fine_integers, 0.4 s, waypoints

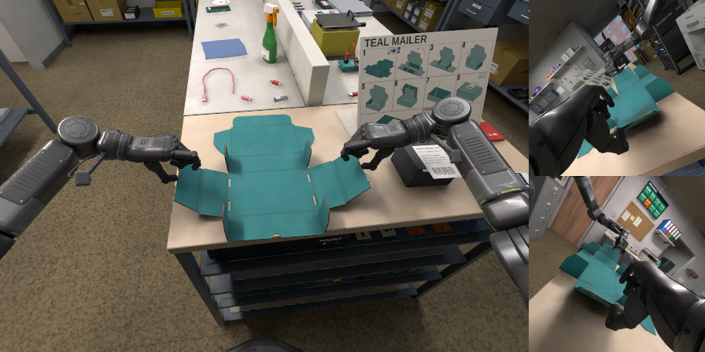R 513 -215 84, -3 50 -87, -5 86 50, 28, tips 16 17 107, 16 77 107, 6 43 75, -10 40 66, -22 39 60. L 481 182 82, 5 -49 -87, -9 86 -50, 29, tips 16 -17 107, 16 -78 107, 6 -44 74, -10 -40 66, -22 -39 60. Base. Head 0 48. Camera 79 0 542, 66 0 -76, 0 -100 0
51254,-21523,8378,939,-30190,-8076,2846,1568,1678,10658,1610,7710,10736,618,4339,7462,-983,4043,6627,-2165,3879,5995,48063,18209,8243,-1561,30106,-7978,2882,1627,-1691,10653,1634,-7761,10732,583,-4385,7437,-970,-4048,6644,-2153,-3881,5997,0,0,0,2,8390

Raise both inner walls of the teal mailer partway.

50992,-18979,10703,936,-30452,-7071,2837,1585,1671,10626,1613,7716,10731,639,4340,7429,-983,4046,6634,-2110,3929,5915,48219,15642,10594,-1432,30342,-7076,2937,1622,-1591,10653,1637,-7766,10728,583,-4383,7373,-957,-4061,6593,-2101,-3901,5973,3,-7,-3,-2,8389
